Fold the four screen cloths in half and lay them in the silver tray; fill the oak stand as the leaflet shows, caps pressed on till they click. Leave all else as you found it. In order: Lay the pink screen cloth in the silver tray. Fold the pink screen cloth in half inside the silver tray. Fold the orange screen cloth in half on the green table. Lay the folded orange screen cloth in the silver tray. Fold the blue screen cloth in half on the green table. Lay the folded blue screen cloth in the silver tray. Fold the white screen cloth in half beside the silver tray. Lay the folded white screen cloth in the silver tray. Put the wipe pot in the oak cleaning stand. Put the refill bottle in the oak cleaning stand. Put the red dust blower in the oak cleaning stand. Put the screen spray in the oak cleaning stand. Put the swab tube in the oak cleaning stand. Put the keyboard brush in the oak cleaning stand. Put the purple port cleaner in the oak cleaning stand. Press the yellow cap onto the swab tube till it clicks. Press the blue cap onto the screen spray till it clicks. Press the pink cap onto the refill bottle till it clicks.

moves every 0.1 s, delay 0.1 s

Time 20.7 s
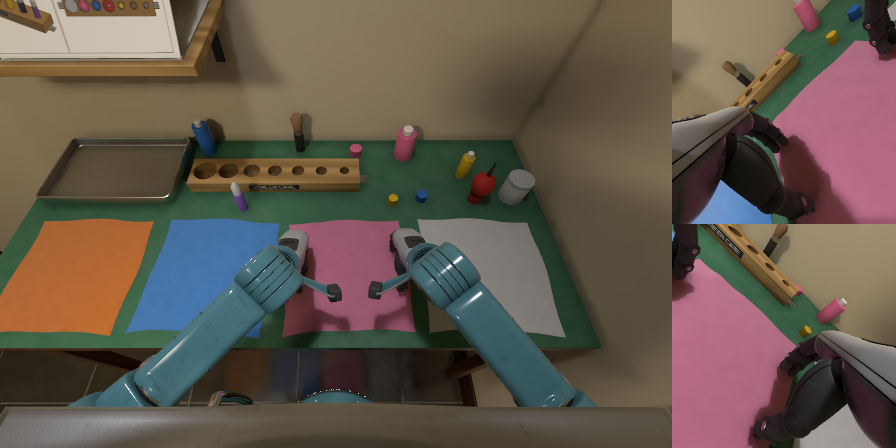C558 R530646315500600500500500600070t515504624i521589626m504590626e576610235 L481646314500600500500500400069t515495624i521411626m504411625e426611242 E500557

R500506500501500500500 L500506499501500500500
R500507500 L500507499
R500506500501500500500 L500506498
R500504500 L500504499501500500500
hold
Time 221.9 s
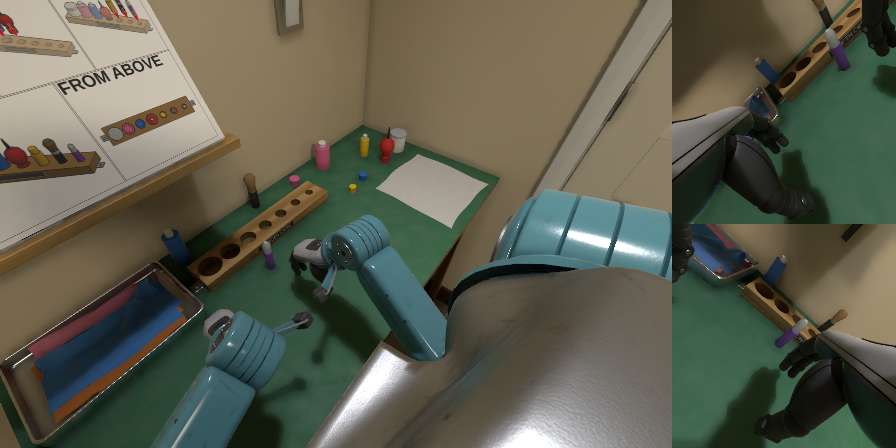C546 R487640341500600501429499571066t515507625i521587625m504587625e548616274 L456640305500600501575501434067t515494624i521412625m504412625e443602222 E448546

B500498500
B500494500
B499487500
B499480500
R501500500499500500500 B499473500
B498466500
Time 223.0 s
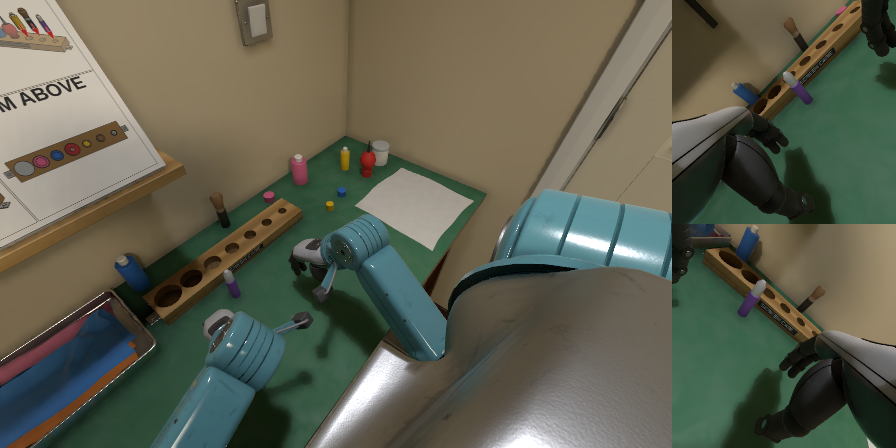C546 R487640341500600500429500571066t515507625i521587625m504587625e548616274 L456640305500600501575501434067t515494624i521412625m504412625e443602222 E448546

B497438500
B497435500
B496432500
B496431500
B497430500
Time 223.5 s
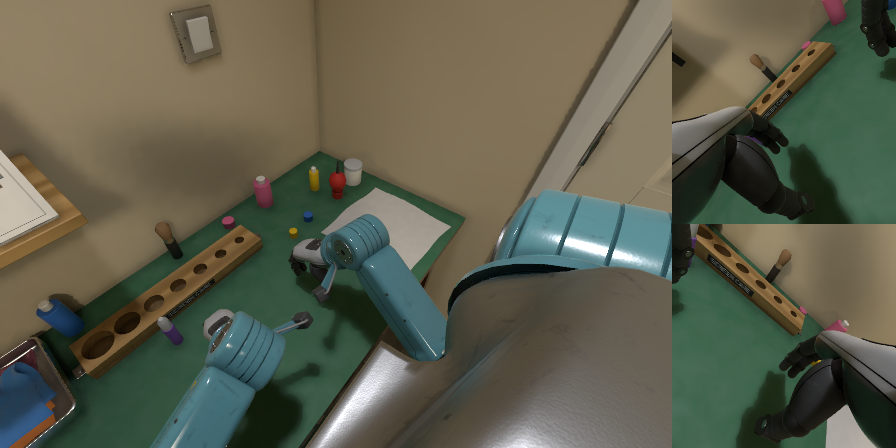C546 R487640341500600500429500571066t515507625i521587625m504587625e548616274 L456640305500600501575501434067t515494624i521412625m504412625e443602222 E448546

B497430500
B496431499
B496433499
R500500500 B497436500
L499500500 B497438500
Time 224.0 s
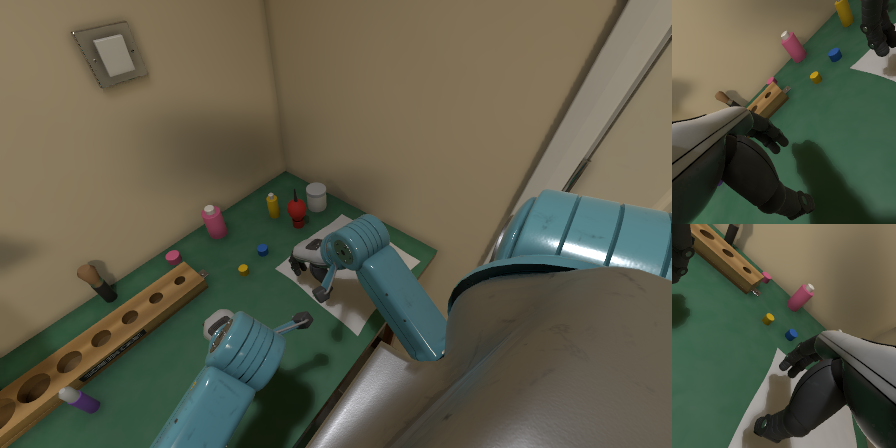C546 R486640341500600500429500571066t515507625i521587625m504587625e548616274 L456640305500600500575501434067t515494624i521412625m504412625e443602222 E448546

B497441500
B497446500
B498451500
B498456500
B498462500
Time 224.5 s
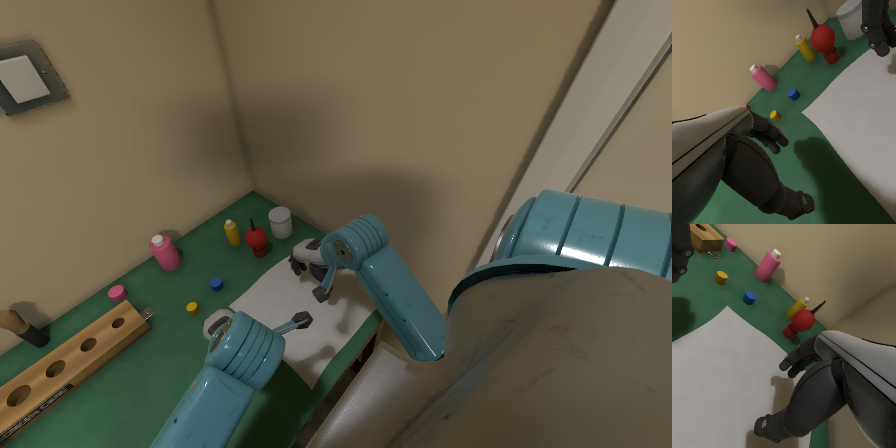C546 R486640341500600500429500571066t515507625i521587625m504587625e548616274 L456640305499600500575501434067t515494624i521412625m504412625e443602222 E448546

B498468500
B499474500
B499481500
B499488499
hold
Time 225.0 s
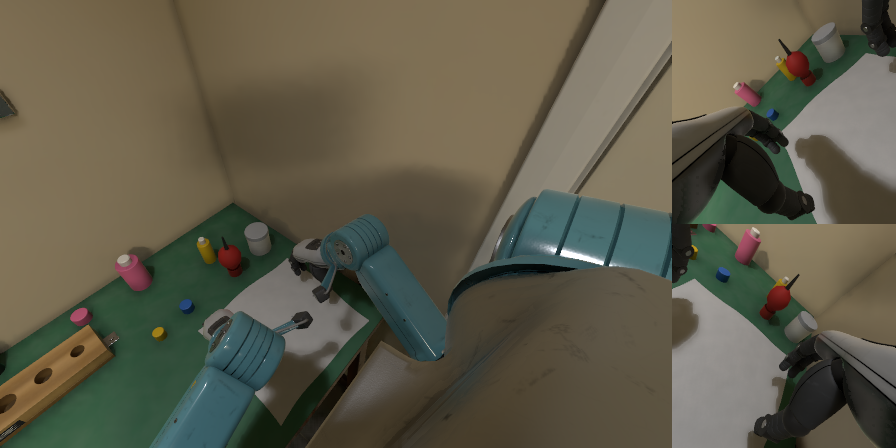C546 R486640341500600500429500571066t515507625i521587625m504587625e548616274 L456640305499600500575501434067t515494624i521412625m504412625e443602222 E448546

hold
hold
hold
hold
hold
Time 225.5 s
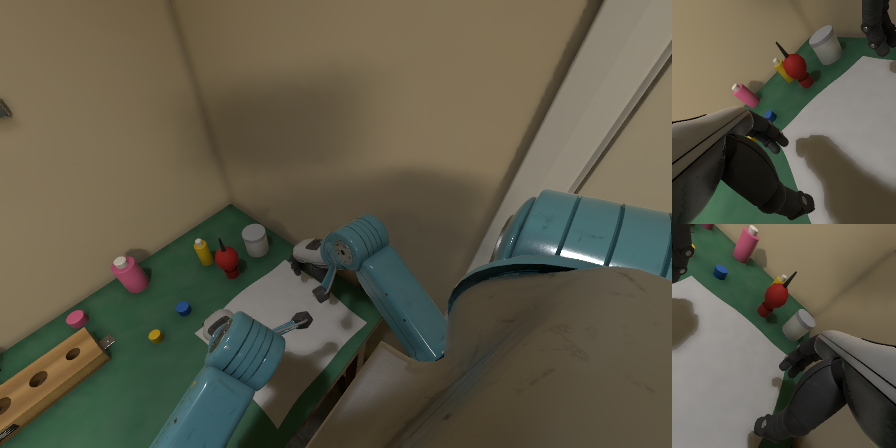C546 R487640341500600500429500571066t515507625i521587625m504587625e548616274 L456640305500600501575501434067t515494624i521412625m504412625e443602222 E448546

hold
E507503
E529511
E560522
E588532
E600536
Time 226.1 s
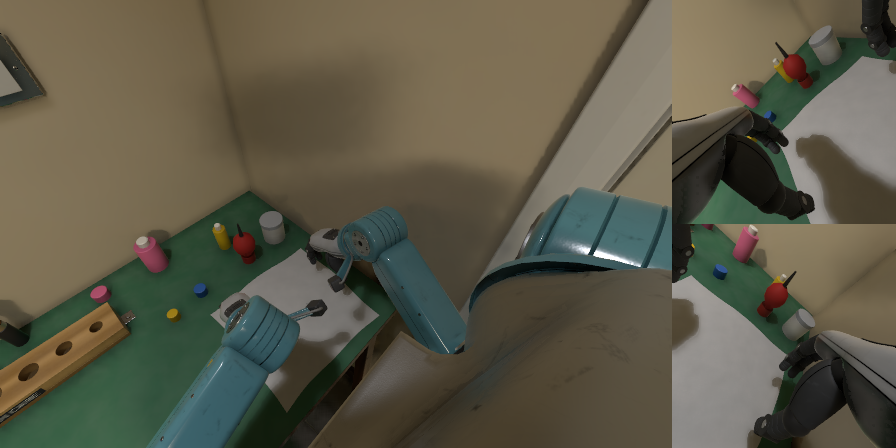C549 R499639342500600500438500578066t515507625i521587625m504587625e553615269 L464639310500600501568501426067t515494624i521412625m504412625e443601229 E455548

E591533
E563523
hold
hold
hold
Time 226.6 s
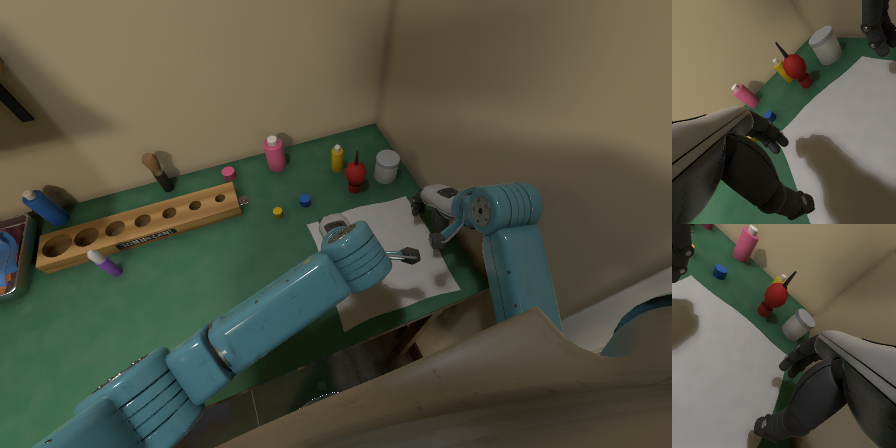C558 R546636334500600500475500597066t515507625i521587625m504587625e565612245 L501636318500600501531501405067t515494624i521412625m504412625e448598254 E479557

hold
hold
hold
R500503500t500501500i500499500m500499500e504499499 L500503500i500501500m500501500
R500506500t500503500i500498500e509499498 L500506500t500497500i500502500e497498503
R500509500t501510500i500494500m500497500e511498497 L500509501t501489500i500507500m500504500e496497505
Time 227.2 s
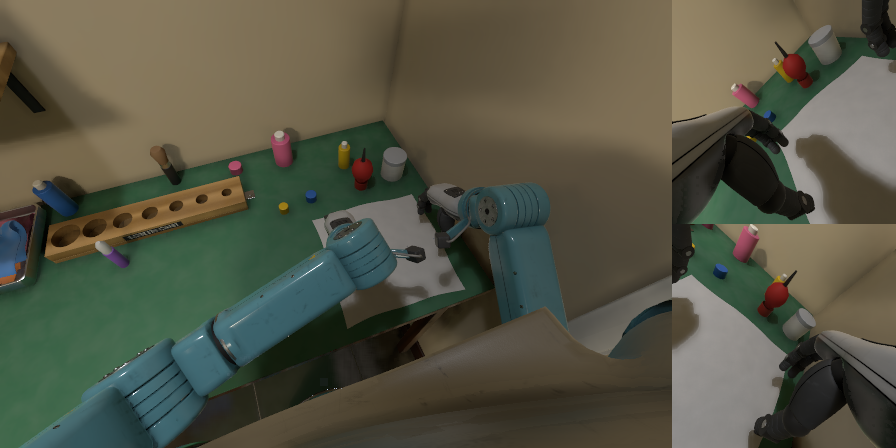C558 R548637333500600500477500597065t515507625i521587625m504587625e566612244 L502637318500600501530501405067t515494624i521413625m504412625e449598254 E480557

R500511500500499500500t501500500i500499500m500499500e510498497 L500511501t500496500i500503500e497497504
R500512499t500505500i500496500m500497500e510498497 L500513501t500495500i500504500m500503500e498498503
R501513499t500499500i500499500e510498497 L500513501t499501500i500501500m500502500e498498503
R500512500t500502500i500498500m500499500e510498498 L500512501m500502500e498498503
R500511500t500499500i500500499m500498500e510497499 L500510500e498497503
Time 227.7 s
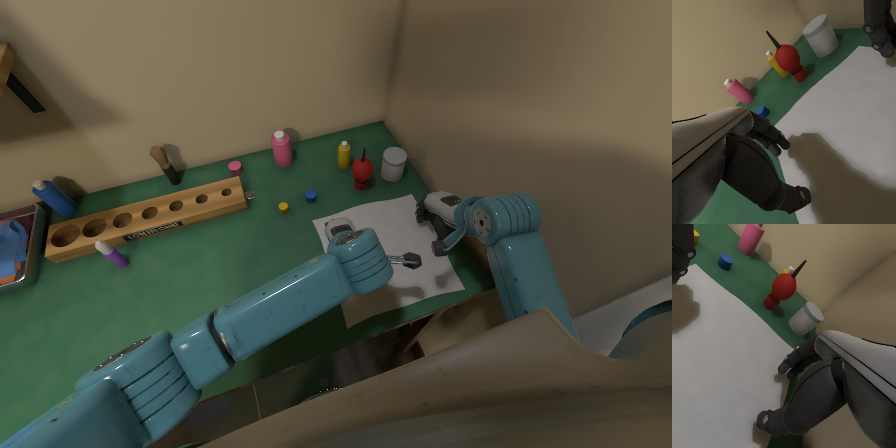C558 R548643333500600500476500597056t516512625i521582626m504584625e571611242 L502643319500600501530501405055t515487625i521418625m504417626e447596256 E480557

R500509500i500500499e509498499 L500509500t500501500e498497503
R500508500i500501500e509498500 L500508500e499497504
R500508500e509498500 L500508500e499498504
R500507500e508498500 L500507500e499497503
R500505500 L500505500e499497504
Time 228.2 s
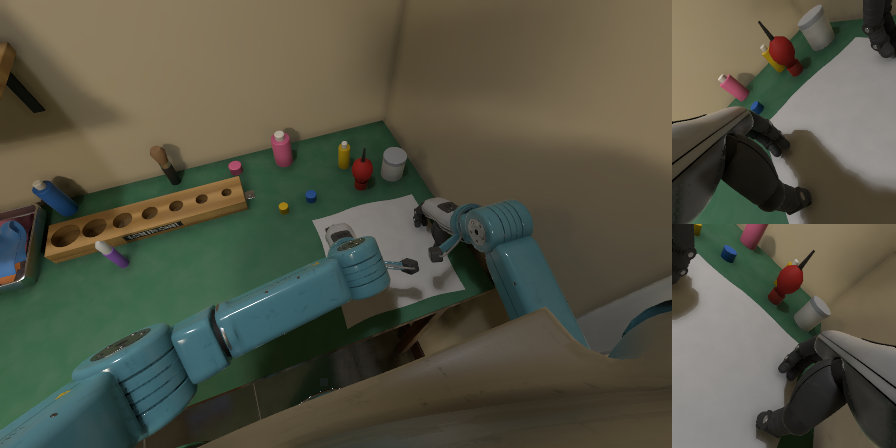C558 R548647333500600500476500597056t515512625i521583625m504582625e576609242 L503647319500600501530501405055t515488625i521418625m504418626e446595258 E480557

R500504499 L500504500e499497504
R500505500 L500504500499500500500
hold
Rt500505500i500495500m500495500 Lt500495500i500505500m500505500
hold
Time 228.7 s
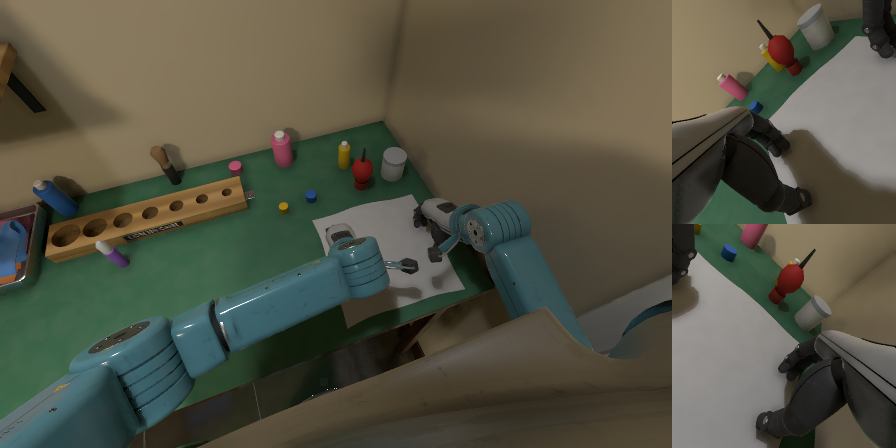C558 R548648334500600500476500597056t515511624i521583625m504582625e577609243 L503648319500600501530501405056t515489624i521418625m504418625e446593260 E480557

Ri500495500 Li500505500
Rt500501500i500495500m500501500 Li500505500m501500500
Ri500495500m500501500 Li500505500
Ri500495500 Li500505500
Ri500495500 Lt501495500i500506500
Li500501500m499500500
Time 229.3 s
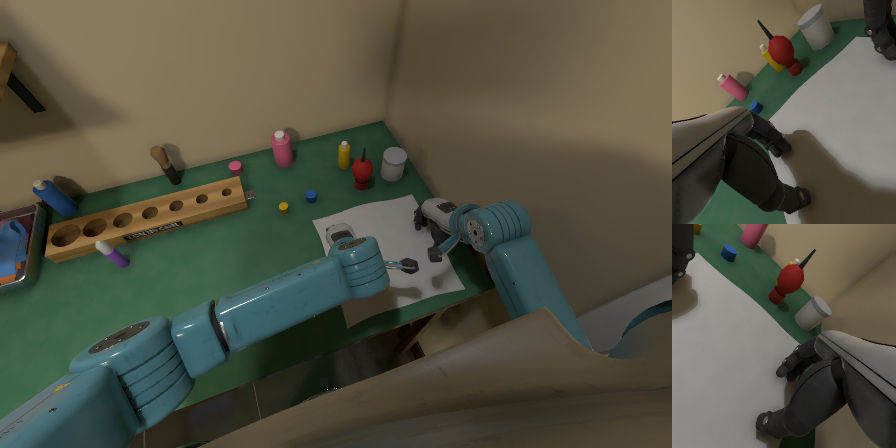C558 R548648334500600500476500597052t515511624i521574626m504581625e577609243 L503648319500600501530501405051t515487625i521423626m505419625e446593260 E480557

Rt500501500i500494500 Lt501495500
Ri500497500 Lt500495500
R501505498t501515499i500491498m500496500
Rt502529495i499482495m500491498 Lt501495500
Rt503540490i499476492m500487497
Rt503537489i499482494m500487497
Rt502522492i500487496m501488498 Lt501498499
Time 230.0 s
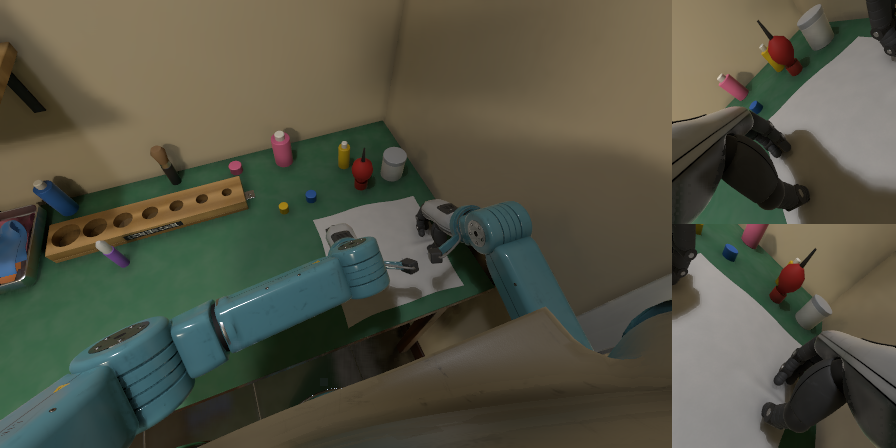C558 R548648333500600500476500597018t516532621i520556621m504573623e577609243 L503648319500600501530501405050t515485625i521422626m504419625e446593260 E480557

Rt502516494i500488497m501489499 Lt501485497i500510498m501505499
Rt502517493i500486495m500491499 Lt502472493i500519496m501509498
Rt502518492i499483494m500493499 Lt503465489i499525493m500513497
Rt502520491i498482493m500494499 Lt503474491i499522494m500512498
Rt503521490i498481492m500495499 L500502499t502484495i500514496m500510499
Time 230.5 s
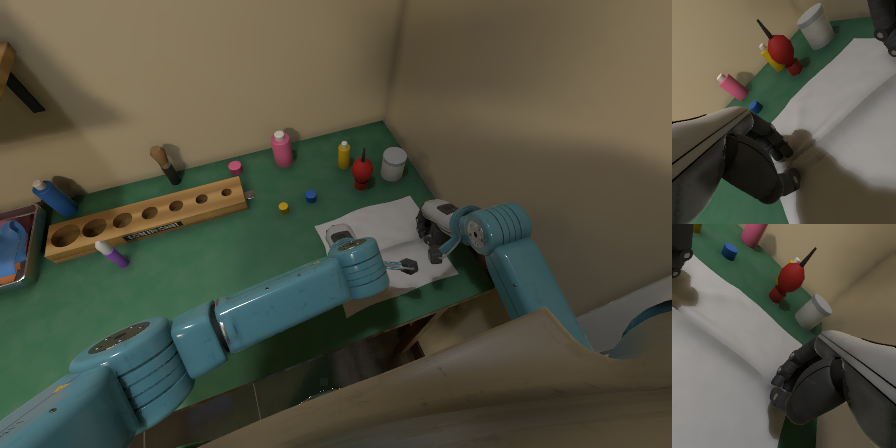C558 R548648333500600501476499597000t516541620i522554623m504558621e577609242 L502648319500600501530501405011t517459619i521438622m504428623e446593260 E480557

Rt503522490i496480491m500495499 Lt501487495i500513496m500508499
Rt504522490i496480491m500495499 Lt502486494i500516495m500507499
Ri497479490m500495499 Lt502484493i499518494m500506499
Rt505524489i497478490m500494499 Lt502483492i499519493m500505499
Rt505525488 Lt502481491i499520492m500505499
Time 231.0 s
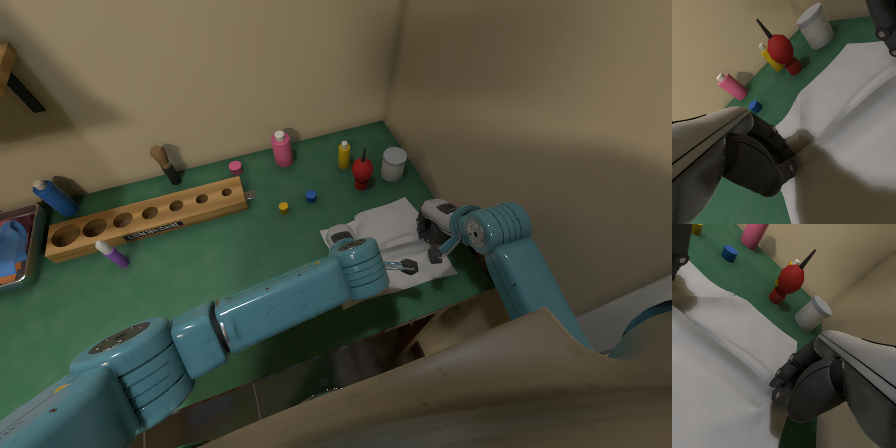C558 R548648333499600501476499597000t514542621i521551624m504554622e577609242 L503648319500600501530501405000t518454619i521441623m504441621e446593260 E480557

Ri497477489m501493498 Li499521491
Rt506527487i497477488m501493497 Lt501481490i496521491m500504499
Ri497476488 Lt501482491i492519492m500505499
Rm500493497 Lt502482491i490516494
Rt506528486m500492497 Lt502481490i490516493m501506498
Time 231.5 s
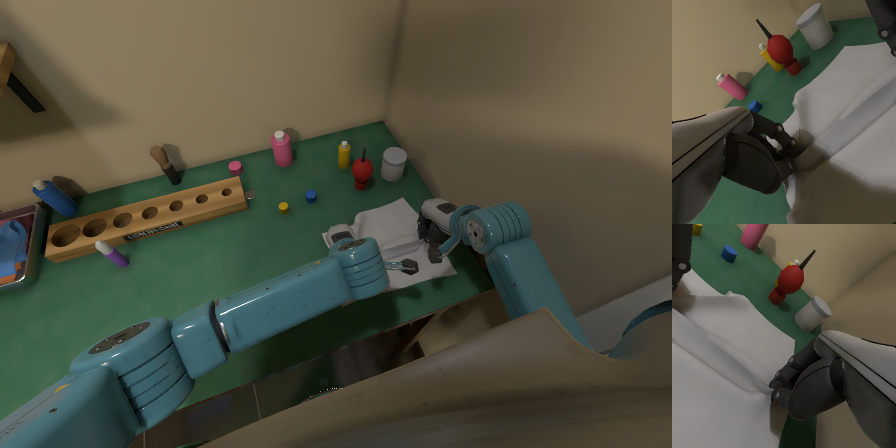C558 R547648334499600501476499597000t514542622i521550625m505553623e577609242 L503648319500600501530501405000t517451619i530446623m504444622e446593260 E480557

Ri497475487m500491496 Lt503480490i492519492m501507498
Rt506529485 Li496522490
Li499523489
Lt506480489i500524489m501508497
R501501499500499499500 L496501500
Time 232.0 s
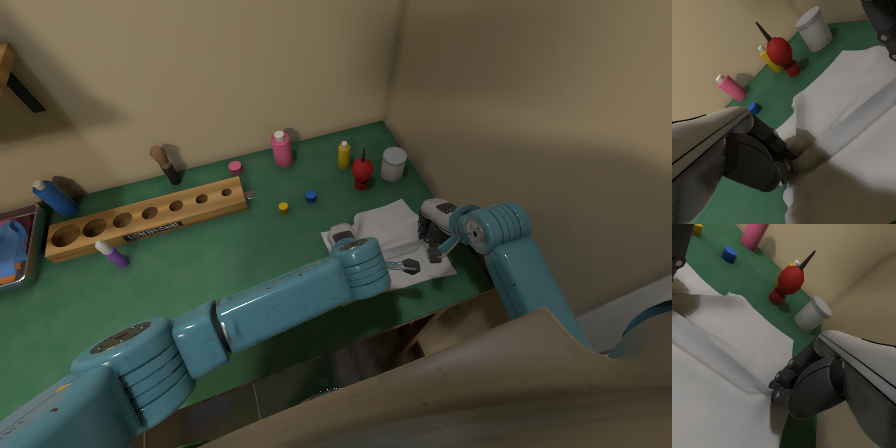C558 R547648334499600501476499597000t513542622i521550625m504553624e577609242 L503648319501600501530501404000t514451619i521444625m504444623e446593260 E480557

R500497499 L495497499500500501500t505479489
R499492500 L494492499i498524488
R498487500501499500500 L493487499t505478488m501509496
R499487500 L493488499i498525488
R500491501 L495491500501500501500
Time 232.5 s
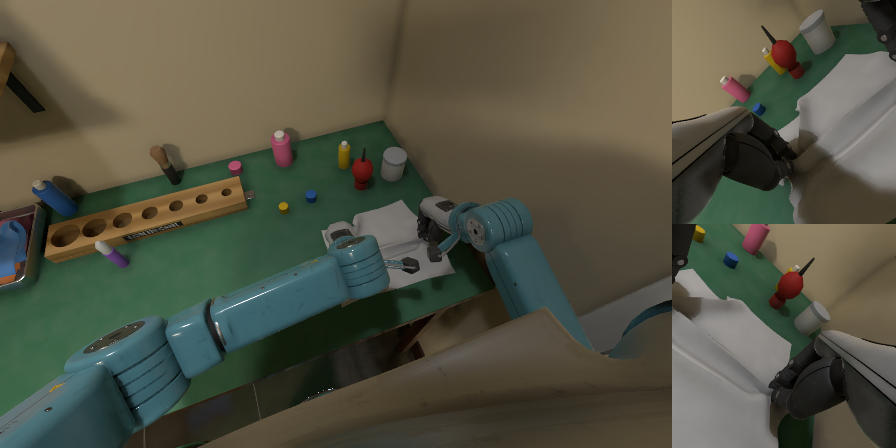C558 R546644333500600501474499597000t513542622i521550626m504553624e577609242 L502644318500600501529501404000t514451620i522443626m503443624e444593260 E480557

R501494501 L497495500
hold
R502499501
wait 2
R500497501501500500500 L498497500
R496492500 L498493500
